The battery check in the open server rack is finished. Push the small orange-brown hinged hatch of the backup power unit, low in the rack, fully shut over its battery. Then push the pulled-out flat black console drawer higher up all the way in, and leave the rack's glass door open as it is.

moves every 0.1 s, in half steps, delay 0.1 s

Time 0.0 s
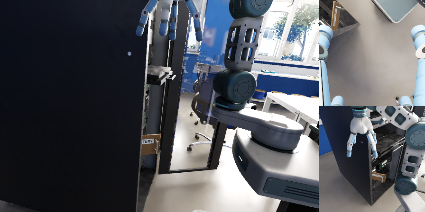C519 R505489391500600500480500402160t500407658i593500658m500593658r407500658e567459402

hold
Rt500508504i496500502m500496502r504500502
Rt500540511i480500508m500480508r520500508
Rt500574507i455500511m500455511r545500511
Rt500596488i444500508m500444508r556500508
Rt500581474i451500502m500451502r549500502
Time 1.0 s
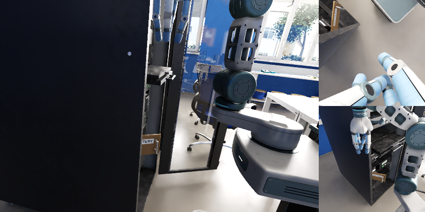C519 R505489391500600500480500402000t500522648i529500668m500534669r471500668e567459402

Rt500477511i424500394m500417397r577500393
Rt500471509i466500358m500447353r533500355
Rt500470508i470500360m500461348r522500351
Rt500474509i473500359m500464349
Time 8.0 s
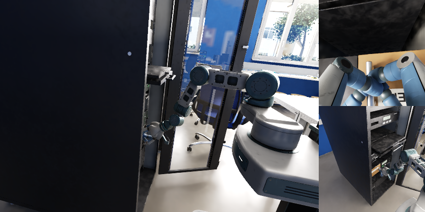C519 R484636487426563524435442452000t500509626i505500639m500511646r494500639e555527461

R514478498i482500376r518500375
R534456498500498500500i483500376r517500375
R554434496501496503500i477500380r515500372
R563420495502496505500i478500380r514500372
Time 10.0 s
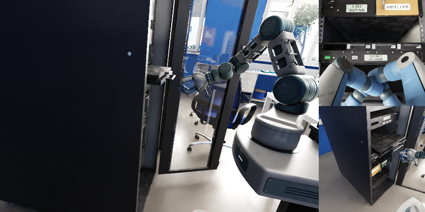C519 R533552490415549519450439438000t500509627i505500639m500511646r494500639e618471443

R457472514i483500376r517500375
R453486512r515500372
R451494511i477500380
R451498511i480500380r520500375
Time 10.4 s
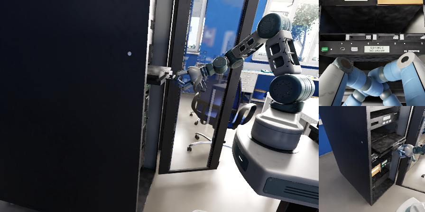C519 R525546493415549519451438438000t500509626i505500639m500511646r494500639e615469442

R433496514i480500379m500482364r518500375
R410496521i481500379m500494355r517500375
R396496522i482500376m500497355r515500372
R396496522i483500376m500500355r514500372
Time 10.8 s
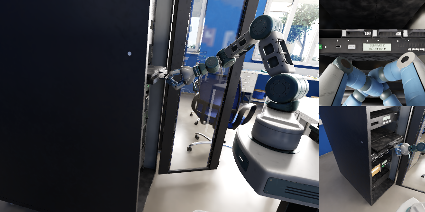C519 R514546495414548518452438437000t500509626i505500639m500511645r494500639e608471446

R399496521i477500380m500503356r520500375
R403494520i478500380m500505357r518500375e439520514
R418496518i480500379r517500375
R436496515i481500379r515500372
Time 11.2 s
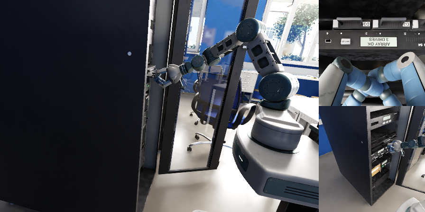C519 R496546499414548518452438437000t500509626i505500639m500511645r494500639e596474450

R460494511i482500377r514500372
Ri483500376r520500375
R488496503r517500375
Ri477500380r516500375
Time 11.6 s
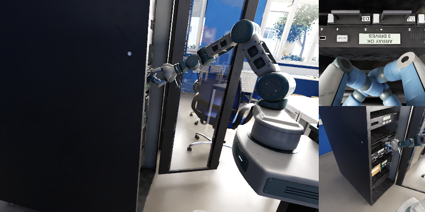C519 R491546500414548518452438437000t500509626i505500639m500511645r494500639e591476452

R488496503i480500380r515500372
R485496504i480500379r520500375
R481496504i481500379r518500375
R477496507i482500376r517500375
R475496506i483500376r515500372
R477496507i477500380r514500372
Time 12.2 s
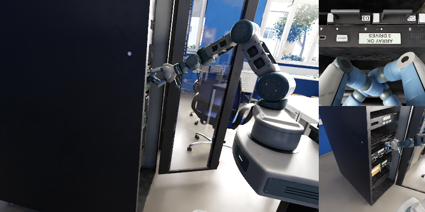C519 R490546500414548518452438437000t500509626i505500639m500511645r494500639e590476452

R477496507i478500380r520500375
R477496507i480500379r518500375
R475496506i481500379r517500375
R477496507i482500377r515500372
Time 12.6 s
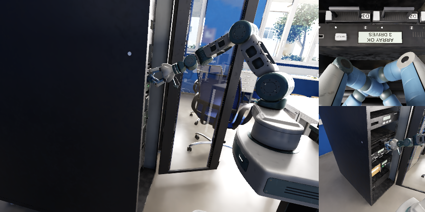C519 R488546501414548518452438437000t500509626i505500639m500511645r494500639e589477452

R473496507i483500376r514500372
R496504500500500500500r520500375
Ri477500380r517500375
R497502501i480500380r515500372
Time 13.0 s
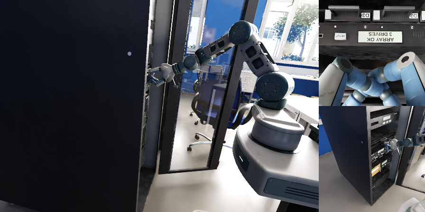C519 R488546501413547518454438436000t500509626i506500639m500511645r494500639e589477453

Ri480500379r514500372
R496498500i481500379r520500375
Ri482500377r518500375
Ri483500377r517500375
R513498495i477500380r515500372
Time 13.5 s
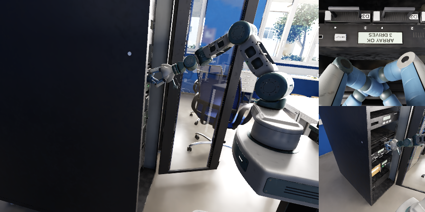C519 R488547501414548518453438437000t500509626i506500639m500511645r494500639e589477453

R537498490i478500380r514500372
R567502486i480500379m500490362r520500375
R587500482i481500379m500478369r517500375
R594500481i482500377m500475372r515500372
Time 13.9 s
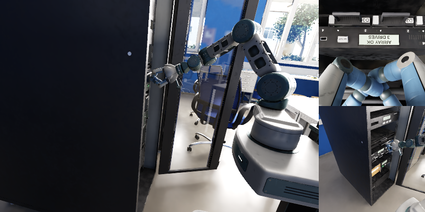C519 R495547499414548518453438437000t500509626i506500639m500511645r494500639e594475451

R595500479i483500376m500474372r514500372
R582500482r520500375
R566500485i477500380m500474373r518500375
R539500491i480500380r517500375
